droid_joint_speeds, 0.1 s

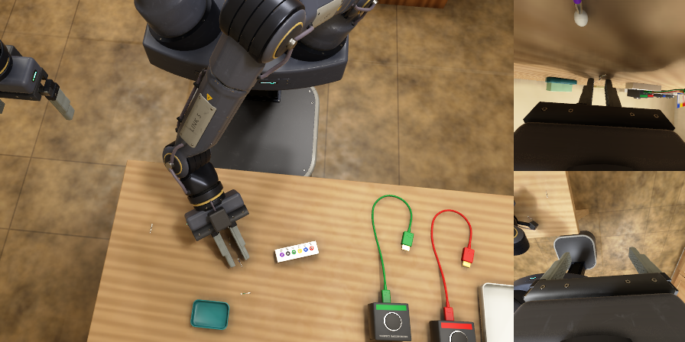R joints 4 6 -2 99 -21 74 0, 398 -320 1034, 0 0 -100, 0 -100 0, 110. L joints -38 71 -7 91 -94 61 -36, 572 33 815, 70 48 -53, -56 83 0, 20. Torso joints 480. Camera 709 87 1672, -35 -4 -94, -10 99 0

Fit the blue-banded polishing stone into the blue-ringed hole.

[0.00, 0.00, 0.00, 0.00, 0.00, 0.00, 0.00, 0.00, 0.00, 0.00, -0.01, -0.01, -0.01, 0.00, 0.00, 1.00, 0.000]
